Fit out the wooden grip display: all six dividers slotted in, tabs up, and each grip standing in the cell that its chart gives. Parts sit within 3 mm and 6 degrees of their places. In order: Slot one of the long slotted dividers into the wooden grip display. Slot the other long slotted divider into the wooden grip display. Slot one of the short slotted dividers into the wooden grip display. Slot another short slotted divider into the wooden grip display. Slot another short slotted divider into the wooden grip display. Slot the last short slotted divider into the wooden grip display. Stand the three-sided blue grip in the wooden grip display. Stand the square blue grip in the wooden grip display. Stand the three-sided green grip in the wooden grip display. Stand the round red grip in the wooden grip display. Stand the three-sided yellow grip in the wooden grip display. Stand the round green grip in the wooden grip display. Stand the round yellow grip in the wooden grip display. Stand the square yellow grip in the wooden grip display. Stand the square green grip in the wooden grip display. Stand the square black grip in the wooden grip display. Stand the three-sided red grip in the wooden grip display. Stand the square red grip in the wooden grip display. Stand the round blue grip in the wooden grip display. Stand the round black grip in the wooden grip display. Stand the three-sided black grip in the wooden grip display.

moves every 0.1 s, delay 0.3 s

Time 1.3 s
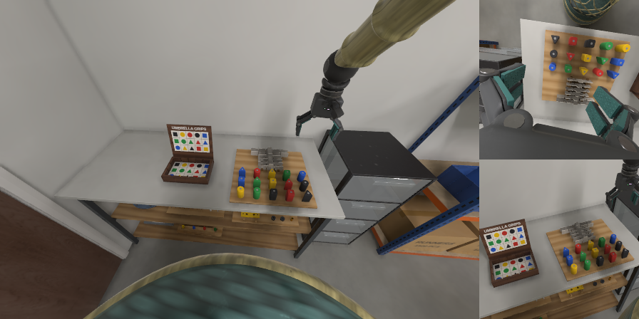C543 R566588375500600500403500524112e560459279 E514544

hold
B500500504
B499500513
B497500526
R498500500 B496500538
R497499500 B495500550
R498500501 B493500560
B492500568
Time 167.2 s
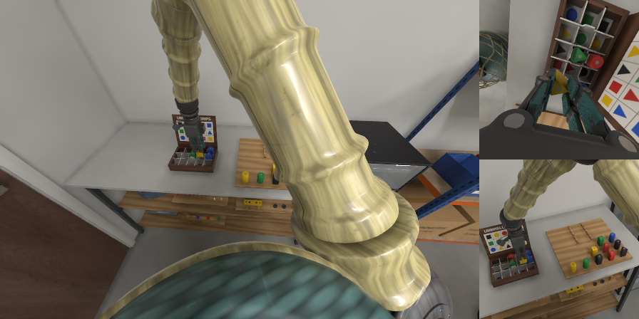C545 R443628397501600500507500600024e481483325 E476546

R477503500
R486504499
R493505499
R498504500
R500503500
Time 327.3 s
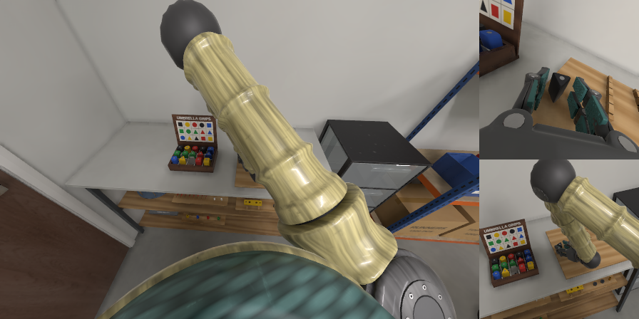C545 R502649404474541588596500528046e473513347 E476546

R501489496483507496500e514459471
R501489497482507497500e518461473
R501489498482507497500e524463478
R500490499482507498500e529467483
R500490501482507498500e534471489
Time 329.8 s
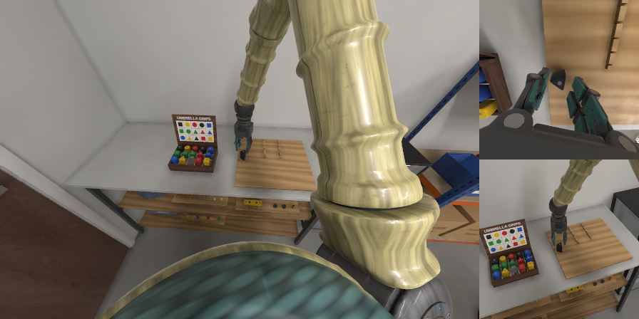C545 R500640410500600500590500457043e519482346 E476546

R499500499500547500500e465505489
R500499500500547500500
R499499500500547500500e464509489
R499499500500547500500
R500500500500547500500
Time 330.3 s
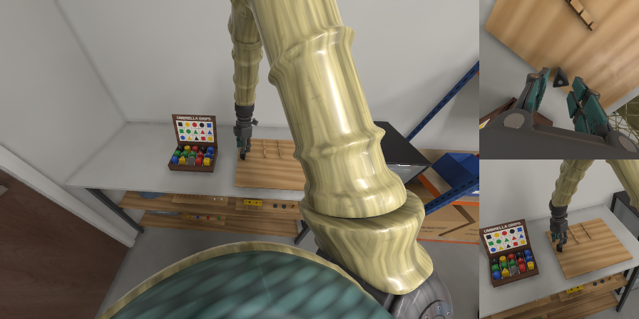C545 R501640410500600500527500404043e502484341 E476546

R500500500500547500500e464514489
R500500499500547500500
R499500499500546500500
R500500500500544500500e481510494
R500500500500542500500e500500500
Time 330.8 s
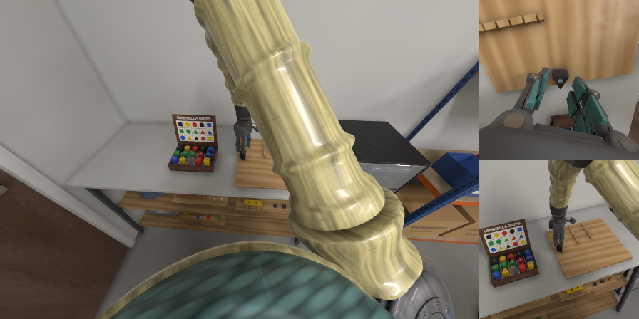C545 R501640410500600500443500418043e483490335 E476546

R500500500500541500500e515492505
R501500500500536500500e517491506
R501499500500529500500e514493504
R499499500500522500500e512495503
R499500499500515500500e511496503
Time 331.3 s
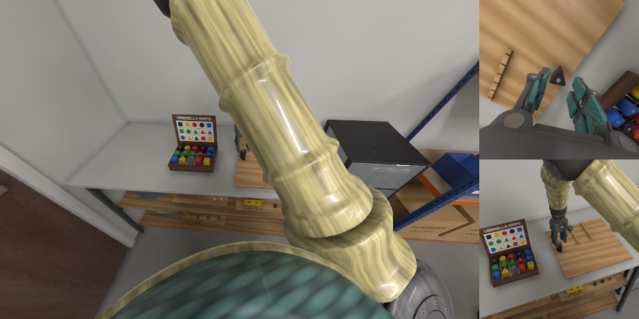C545 R500640410500600500401500485043e478492333 E476546

R500500499500509500500
R500500500500505500500
hold
hold
hold
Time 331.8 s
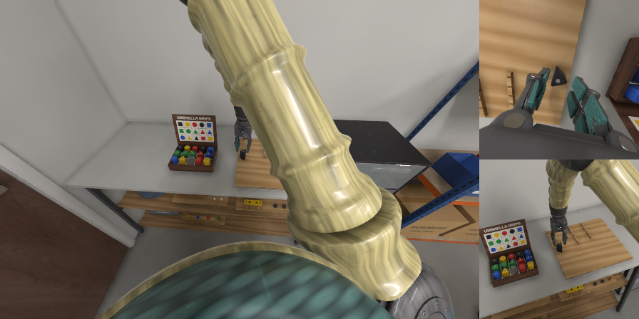C545 R500640410500600500403500522043e483490335 E476546

R501503499500500500497
R500506498
R500509498
R500510499
R500509499
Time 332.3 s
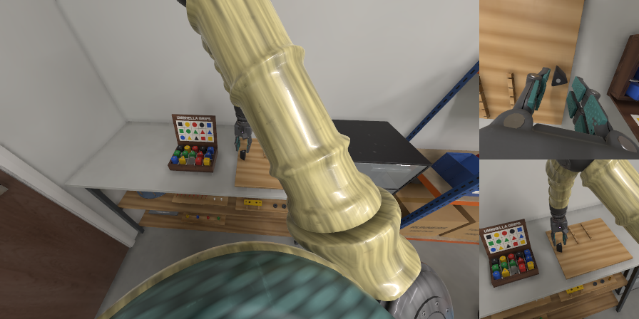C545 R501640410500600500403500524041e483490335 E476546

R500506499
R500503500500501500500
R500501500
hold
R500500500500500500477
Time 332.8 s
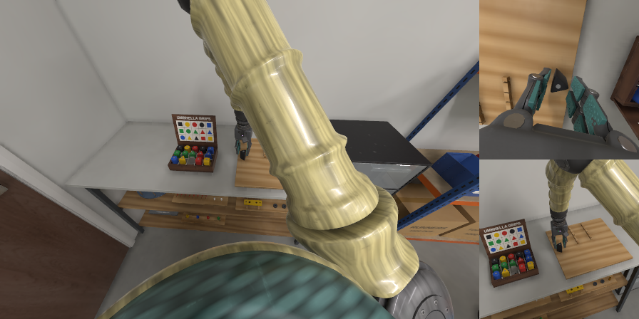C545 R501645409500600500403500524040e484492338 E476546

hold
hold
hold
hold
hold
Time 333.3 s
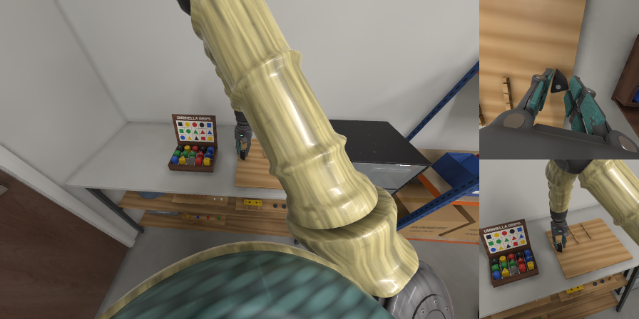C545 R501645409500600500403500525024e483492338 E476546

Re509496503
Re522491507
Re530489510
R501500499500500500504e532490510
Re531491510
Re530493509
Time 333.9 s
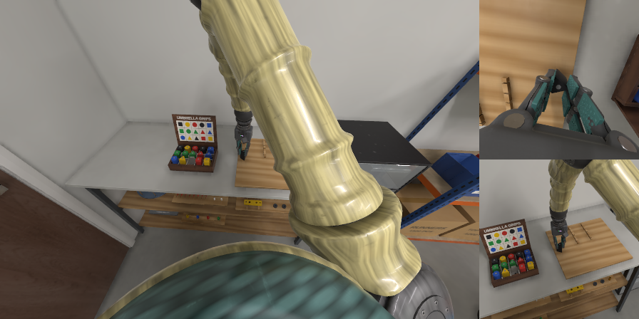C545 R501645409500600500403500525024e488491339 E476546

R500500500e529495509
Re528496508
Re528497509
Re528498509
Re527498508
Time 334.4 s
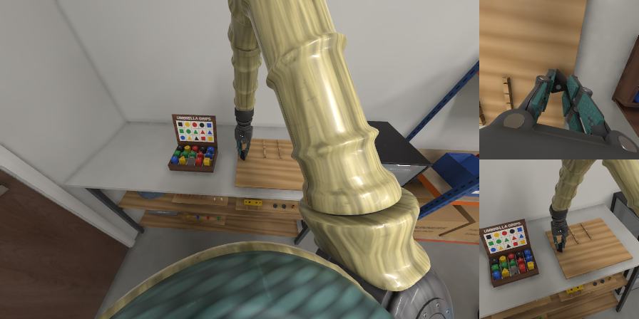C545 R501645409500600500403500525024e504487344 E476546

Re527500508
Re527500508
R500500500e528501508
Re528502508
Re528503508
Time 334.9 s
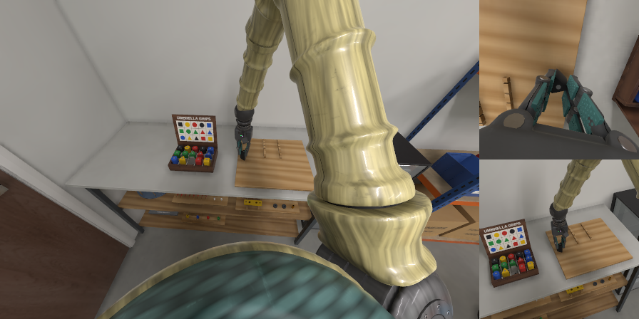C545 R501645409500600500403500525024e518485348 E476546

Re528504508
Re528505508
Re529506508
R500501500e530508508
Re531509508
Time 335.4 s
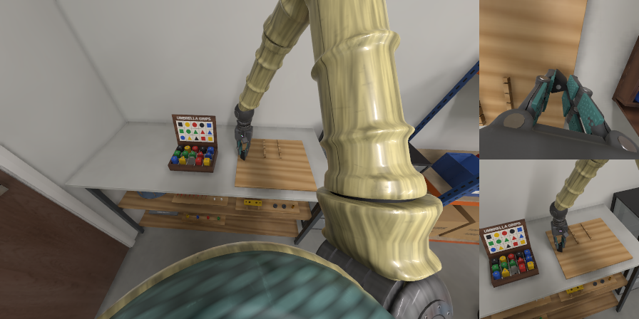C545 R501645409500600500403500525024e533486353 E476546

Re532510509
R500501499e533512509
Re533514509
R500499499
R500497500e512503501
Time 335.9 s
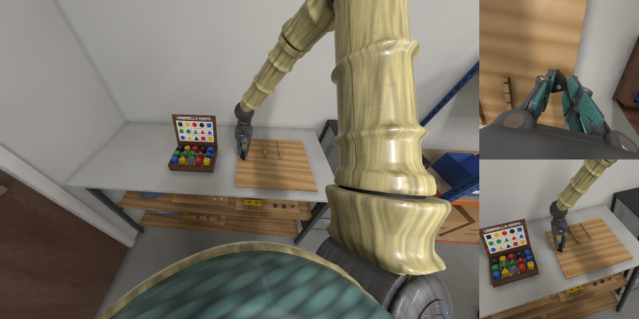C545 R501645409500600500403500524024e548491357 E476546

R499489500500501500500
R499481499500503500500
R495475498500507500500
R490474497499512500500
R483476497500515500500
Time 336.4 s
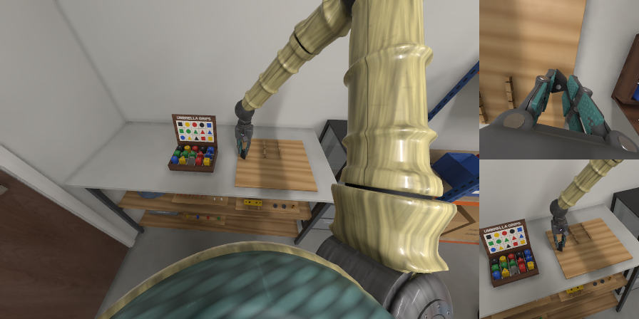C545 R501642409500600500403500525024e559493358 E476546

R477479495500517500500e480486489
R471483494500518500500e474488491
R468487494500518500500e469490492
R467492494500519500500e465492493
R466495493500519500500
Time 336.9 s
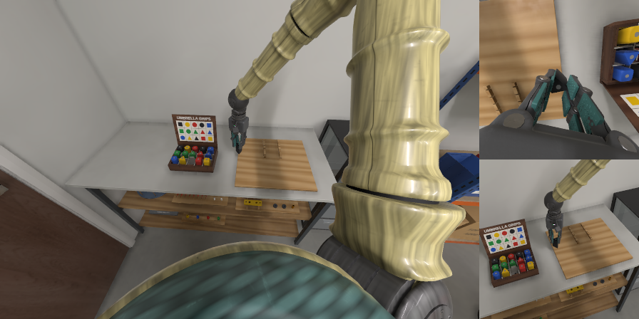C545 R493630407500600500413500549024e553485351 E476546

R466497493500518500500
R465498493500518501500
R465499493500518501500
R466499493500518500500e467500492
R466499493500518500500
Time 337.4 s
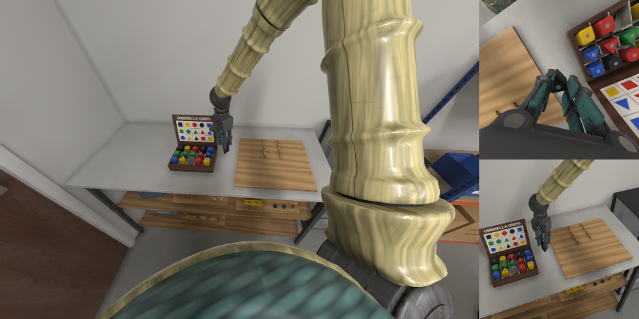C545 R475627404501600500435500576024e534481347 E476546

R466499493500519501500
R466500493500519501500
R466500493500518500500
R466499493500518500500e467503489
R467499493500518500500e470503489
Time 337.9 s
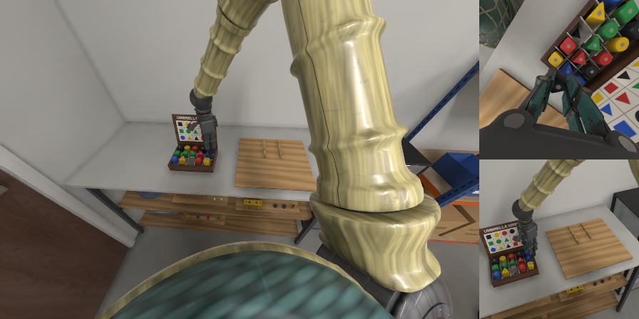C545 R456626400500600500465500594024e515480342 E476546

R469500494500516501500
R472501494500515501500
R476503495501512500500
R481505496500508500500e486507498
R487506497500504500500e496507505
